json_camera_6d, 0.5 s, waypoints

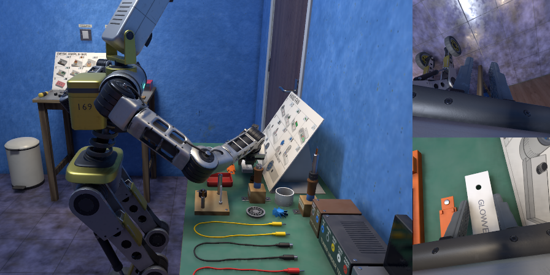R 157 96 1377, -3 46 89, 100 2 2, 39. L -495 -150 1753, -2 94 33, 58 -26 77, 27. Base. Camera 570, 2 -94 -33
{"right": {"position": [0.157, 0.096, 1.377], "rotation": [0.006, -0.889, 0.457, 1.000, 0.017, 0.020], "gripper": 0.039}, "left": {"position": [-0.495, -0.150, 1.753], "rotation": [-0.817, -0.207, 0.539, 0.577, -0.262, 0.774], "gripper": 0.027}, "base": [0.000, 0.000, 0.000]}

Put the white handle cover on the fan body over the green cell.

{"right": {"position": [0.119, 0.052, 1.364], "rotation": [0.007, -0.889, 0.458, 1.000, 0.018, 0.019], "gripper": 0.033}, "left": {"position": [-0.495, -0.150, 1.753], "rotation": [-0.817, -0.207, 0.539, 0.577, -0.262, 0.774], "gripper": 0.027}, "base": [0.000, 0.000, 0.000]}
